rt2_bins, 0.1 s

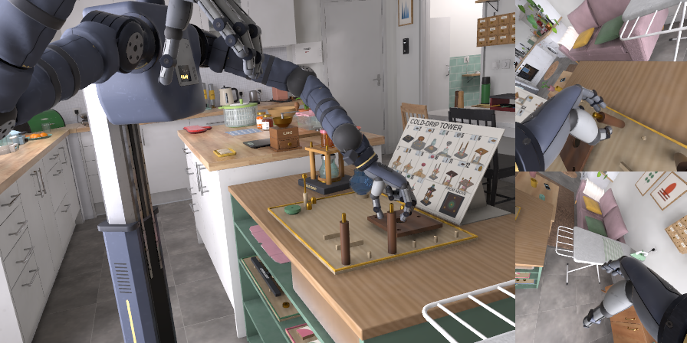R 374 -500 499, 0 0 -100, 100 0 0, 96, tips 15 -12 123, 21 106 124, 4 106 125, -13 107 122, -28 104 102. L 610 31 112, 0 0 -100, -100 8 0, 38, tips 15 -20 124, 24 -74 126, 7 -73 125, -10 -40 66, -22 -39 60. Base. Camera 564 -992 496, -27 93 -24, 96 25 -9

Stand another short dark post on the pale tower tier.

0 128 128 128 128 128 128 0 128 128 128 128 128 128 128 128 128 128 128 128 128 128 128 128 128 127 128 128 128 154 128 128 128 128 128 128 128 128 128 128 128 128 128 128 128 128 128 128
